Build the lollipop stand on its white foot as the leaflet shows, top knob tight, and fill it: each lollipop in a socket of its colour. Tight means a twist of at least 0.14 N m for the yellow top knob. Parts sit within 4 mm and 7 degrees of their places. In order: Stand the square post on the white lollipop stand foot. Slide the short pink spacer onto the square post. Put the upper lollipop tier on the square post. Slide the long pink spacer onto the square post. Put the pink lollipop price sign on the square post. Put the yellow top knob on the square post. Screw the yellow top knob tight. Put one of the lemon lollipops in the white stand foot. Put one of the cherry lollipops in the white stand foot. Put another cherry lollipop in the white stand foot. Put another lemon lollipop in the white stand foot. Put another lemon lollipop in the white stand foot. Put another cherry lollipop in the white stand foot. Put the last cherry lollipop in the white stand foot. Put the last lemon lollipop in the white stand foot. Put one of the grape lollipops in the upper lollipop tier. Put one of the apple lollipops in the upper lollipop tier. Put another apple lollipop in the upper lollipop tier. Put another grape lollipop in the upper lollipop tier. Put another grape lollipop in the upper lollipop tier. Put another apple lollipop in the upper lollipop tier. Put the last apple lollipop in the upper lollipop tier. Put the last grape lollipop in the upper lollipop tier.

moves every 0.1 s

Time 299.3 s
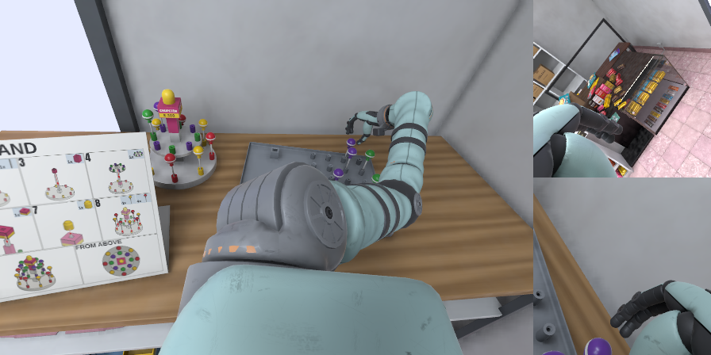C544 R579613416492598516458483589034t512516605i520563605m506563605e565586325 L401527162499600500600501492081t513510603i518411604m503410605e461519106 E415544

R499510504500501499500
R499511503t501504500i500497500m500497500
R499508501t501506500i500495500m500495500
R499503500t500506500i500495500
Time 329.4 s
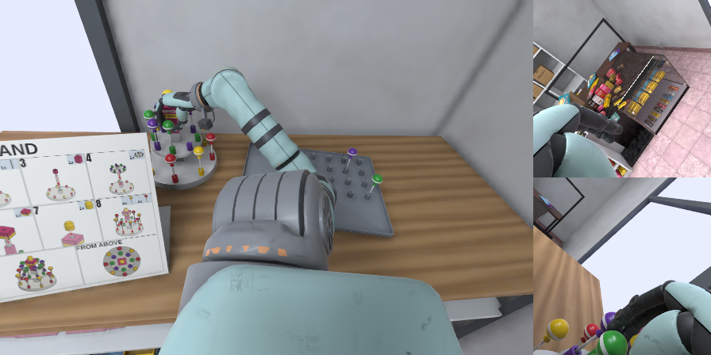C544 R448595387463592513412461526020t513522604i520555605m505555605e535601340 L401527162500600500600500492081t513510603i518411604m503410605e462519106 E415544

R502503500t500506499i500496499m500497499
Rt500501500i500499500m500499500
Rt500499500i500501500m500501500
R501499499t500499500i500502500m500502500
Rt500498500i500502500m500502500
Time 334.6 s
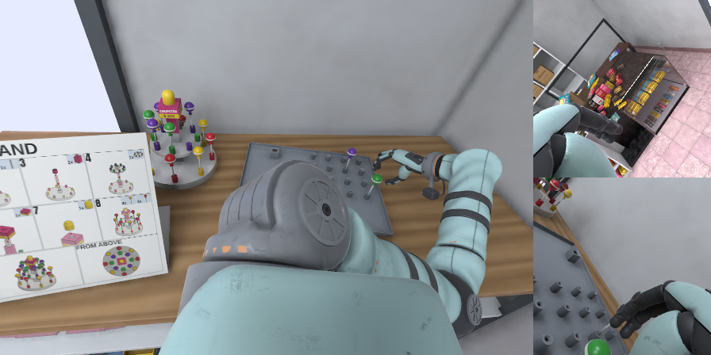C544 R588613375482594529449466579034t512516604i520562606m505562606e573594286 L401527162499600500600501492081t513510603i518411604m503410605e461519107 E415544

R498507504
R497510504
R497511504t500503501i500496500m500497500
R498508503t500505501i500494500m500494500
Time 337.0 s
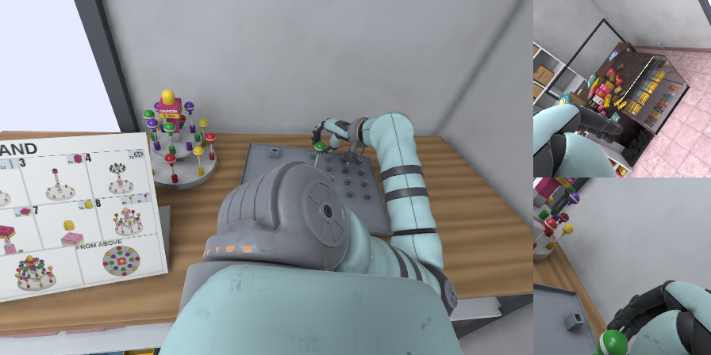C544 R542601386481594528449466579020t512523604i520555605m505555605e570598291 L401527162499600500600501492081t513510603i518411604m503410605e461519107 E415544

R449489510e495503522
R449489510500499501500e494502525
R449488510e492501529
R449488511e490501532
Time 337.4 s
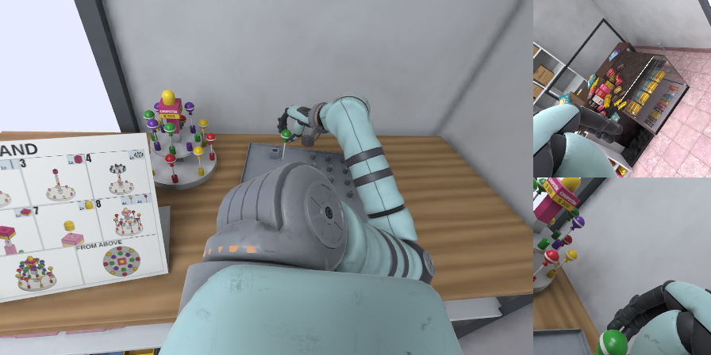C544 R520597391480594527448466579020t512523604i520555605m505555605e567599302 L401527162499600500600501492081t513510603i518411604m503410605e461519106 E415544

R449489511499499501500e488500535
R449489510e485499537
R450488510e482498537
R450488510e479497538
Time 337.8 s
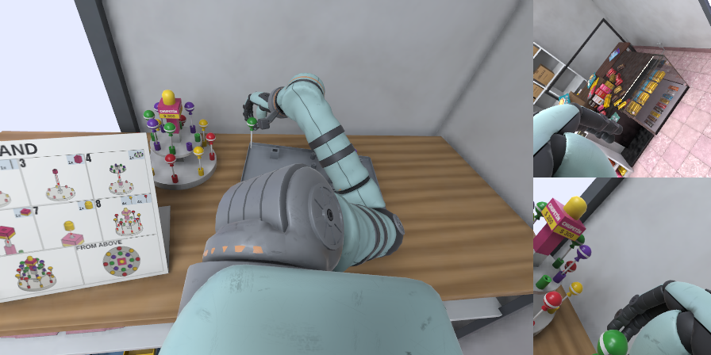C544 R500593395479594526448467579020t512523604i520555605m505555605e561599318 L401527162499600500600501492081t513510603i518411604m503410605e461519106 E415544

R449488510e476495538
R449488510500499501500e473494537
R450488510e471492536
R451489510e469492533
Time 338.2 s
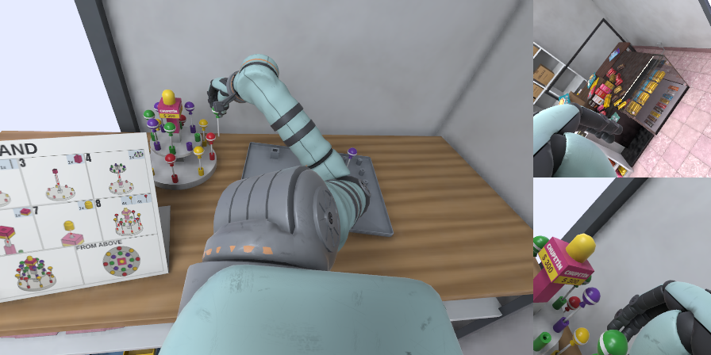C544 R474588400479594526448467578020t512523604i520555605m505555605e549595335 L401527162499600500600501492081t513510603i518411604m503410605e462519106 E415544

R456493509
R465498507
R480505503
R493509500
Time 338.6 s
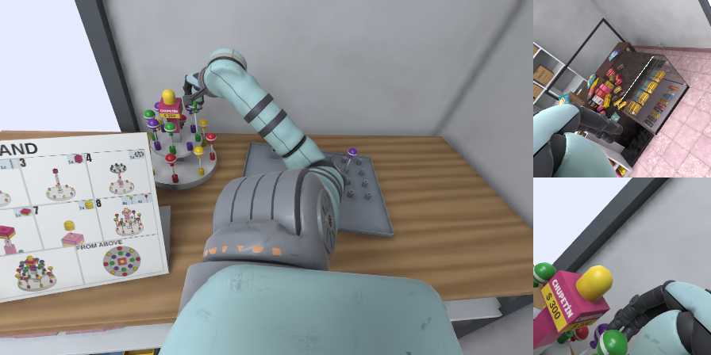C544 R461589402479594526448467578020t512523604i520555605m505555605e539593343 L401527162500600500600500492081t513510603i518411604m503410605e462519106 E415544

R500506499
hold
hold
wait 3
R502498499
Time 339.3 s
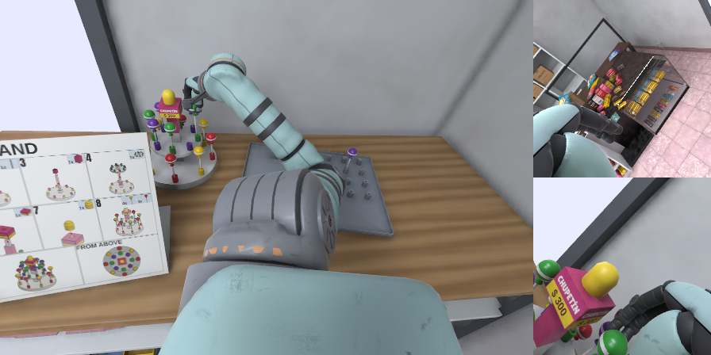C544 R461590402478594526448466578020t512523604i520555605m505555605e538595343 L401527162500600500600500492081t513510603i518411604m503410605e462519106 E415544

R503498499
hold
hold
hold
R501498500501500500500
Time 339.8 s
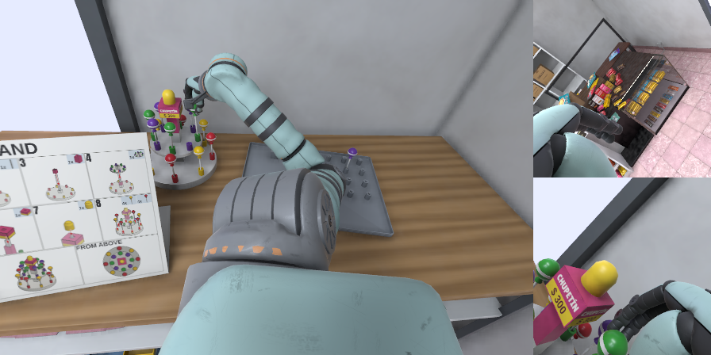C544 R462590402478594526448466578020t512523604i520555605m505555605e539595342 L401527162500600500600500492081t513510603i518411604m503410605e462519106 E415544

R500499501502500501500
R500501501503500501500
R501502500t500510497i500495499
R501503500501500500500
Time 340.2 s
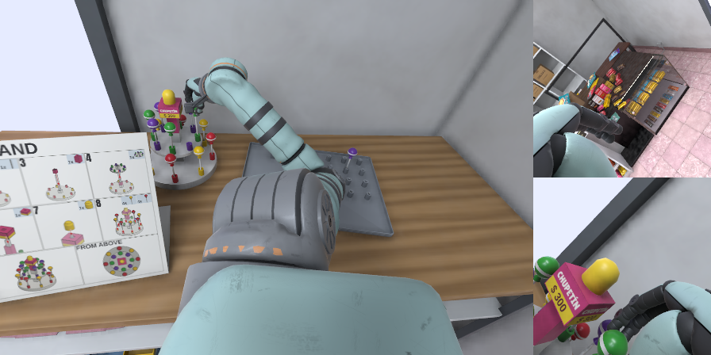C544 R462591403478593529448464577020t512523604i520555605m505555605e539596341 L401527162500600500600500492081t513510603i518411604m503410605e462519106 E415544

R500503499
R501504499
R501504500
R501504501499500500500
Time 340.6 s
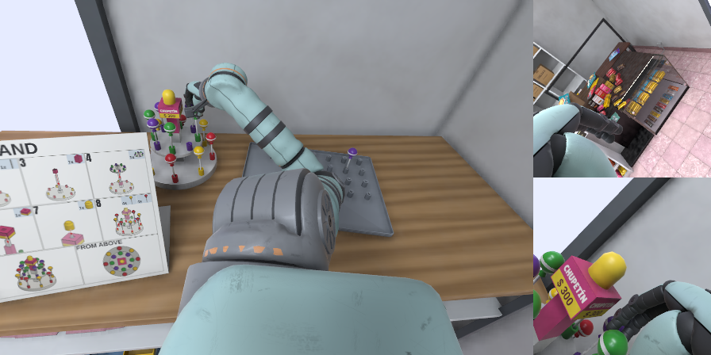C544 R461594403478593529448464577020t512523604i521555605m505555605e539598340 L401527162500600500600500492081t513510603i518411604m503410605e462519106 E415544

R501504501498500500500
R501503500498500500500
R501503500498500501500
R501502500t501505499i499498499m500497499
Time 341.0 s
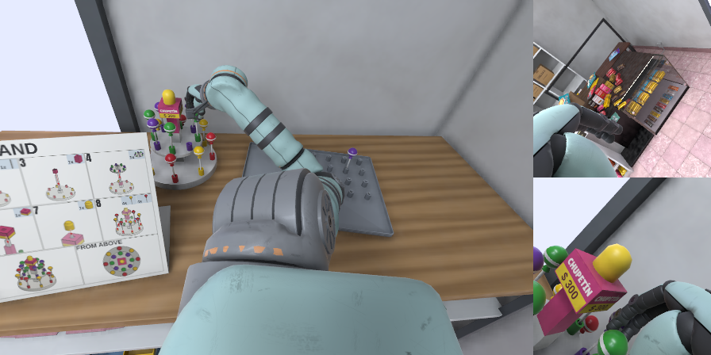C544 R461596404477594526448466578020t512523604i521555605m505555605e538598340 L401527162500600500600500492081t513510603i518411604m503410605e462519106 E415544

R501500500t500501500i500499500m500499500
Rt500499500i500501500m500501500
Rt500499500i500502500m500502500
Rt500498500i500503500m500503500
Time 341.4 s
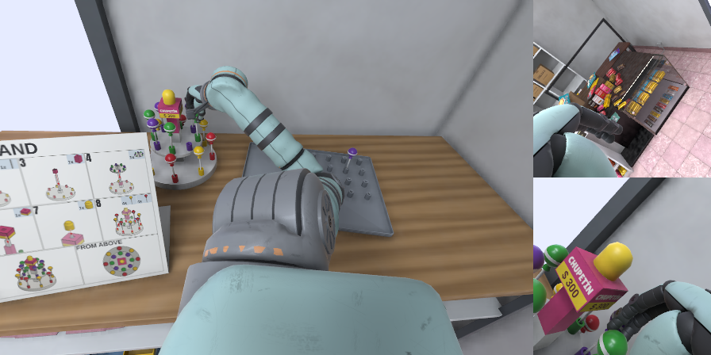C544 R461596404477594526448466578024t512521604i521556605m505557605e538598340 L401527162500600500600500492081t513510603i518411604m503410605e462519106 E415544

Rt500497500i500503500m500503500
Rt500497500i500504500m500504500
hold
Rt501499500
Ri499501500
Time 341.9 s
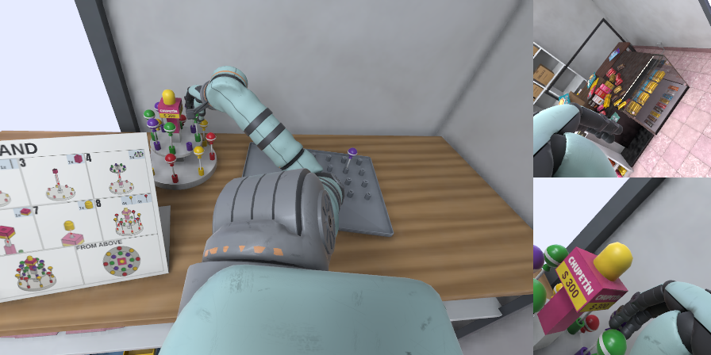C544 R461596404477594526448466578031t512518604i520561605m505562606e538598340 L401527162500600500600500492081t513510603i518411604m503410605e462519106 E415544

hold
hold
R503490497
R506482495t500498500i500502500m500501500
R513480494500499499500
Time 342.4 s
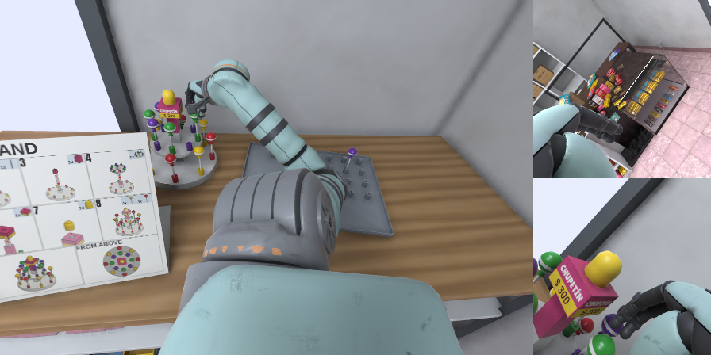C544 R463592402477594526448466578032t512517604i520562605m505562606e540597341 L401527162500600500600500492081t513510603i518411604m503410605e462519106 E415544

R522482495
R534488496501500499500
R545494496502499498500e526501480
R551500497502499497500e528503474
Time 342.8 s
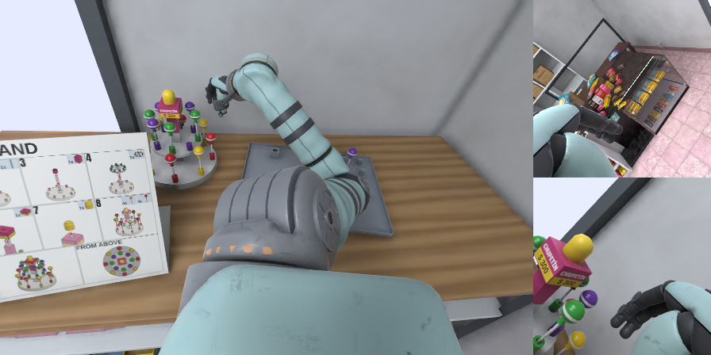C544 R479588401479594528446465576034t512516604i520563605m505562606e549594336 L401527162500600500600500492081t513510603i518411604m503410605e462519106 E415544

R552503498501499497500e527503472
R552505498501499498500
R552507499502499498500
R551508499502499497500
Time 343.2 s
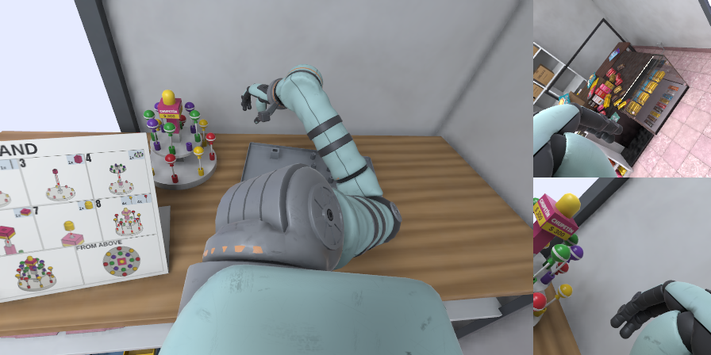C544 R502591401482594530443465575034t512516604i520563605m505562606e560596323 L401527162500600500600500492081t513510603i518411604m503410605e461519106 E415544

R551508499502499497500e516501473
R551508499502499497500e513501475
R551508498501499497500e511500478
R551508498501499497500
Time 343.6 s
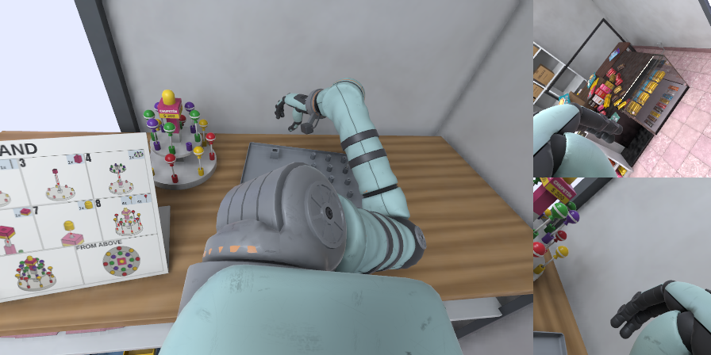C544 R525595400485594532440466573034t512516604i520563605m505562606e566596312 L401527162499600500600501492081t513510603i518411604m503410605e461519106 E415544

R550508499502500497500
R550508499502500497500
R551508499502499497500e505498489
R551509500502499498500e502500493
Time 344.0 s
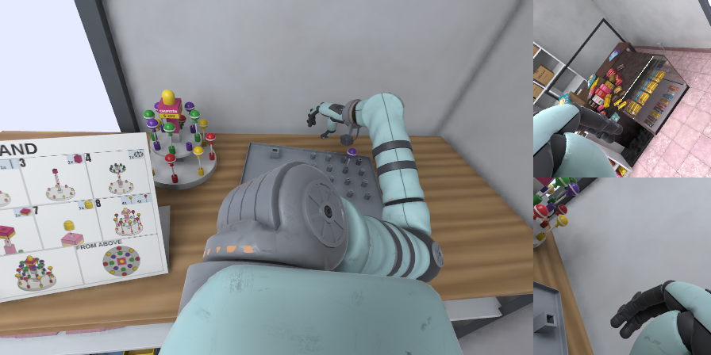C544 R547599400488593535438465570034t512516604i520563605m505562606e569595305 L401527162499600500600501492081t513510603i518411604m503410605e461519106 E415544

R550510500502499498500e503498495
R550512500502499497500e503496498
R548513500502500497500e502497502
R543516502501500497500
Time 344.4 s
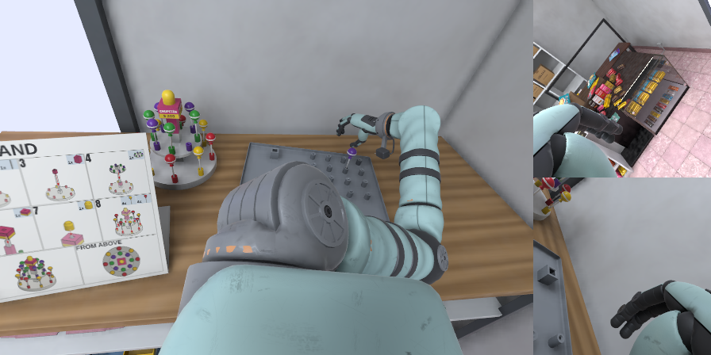C544 R569605400490592538436465568034t512516604i520563605m505562606e570594304 L401527162499600500600501492081t513510603i518411604m503410605e461519106 E415544

R535519503501500498500
R521518504501500498500
R508515505
R501507503
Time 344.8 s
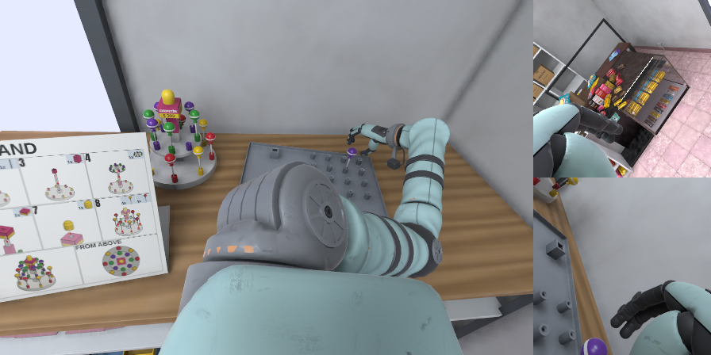C544 R577613402491592539435465568034t512516604i520563605m505562606e569594307 L401527162499600500600501492081t513510603i518411604m503410605e461519106 E415544

R499501501
hold
hold
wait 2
R498499500
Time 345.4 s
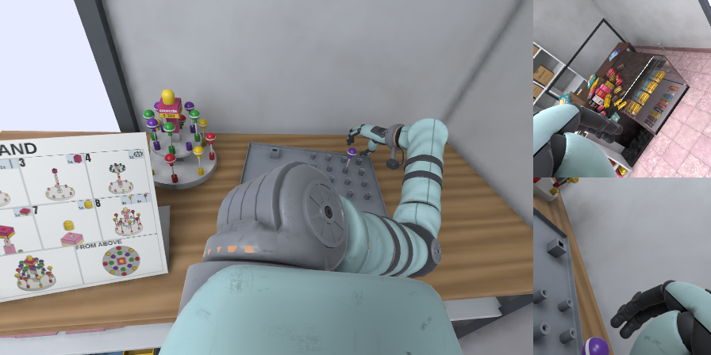C544 R577613402492592539435466568034t512516604i520563605m505562606e569594307 L401527162499600500600501492081t513510603i518411604m503410605e461519106 E415544

hold
hold
hold
R500502501
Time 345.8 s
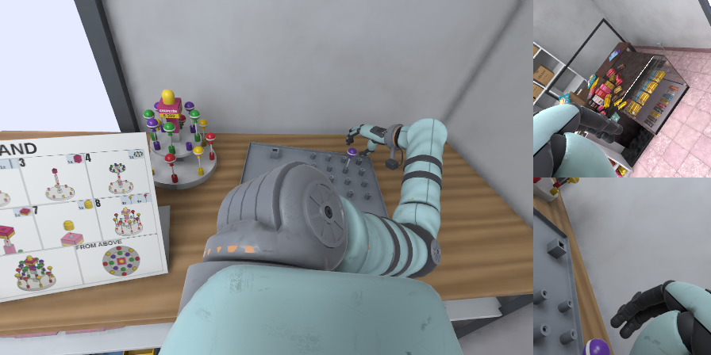C544 R577613402492592539435466568034t512516604i520563605m505562606e569594307 L401527162499600500600501492081t513510603i518411604m503410605e461519106 E415544

R500507502
R499510503
R499510504t500503500i500497500m500497500
R499507503t500505500i500495500m500494500
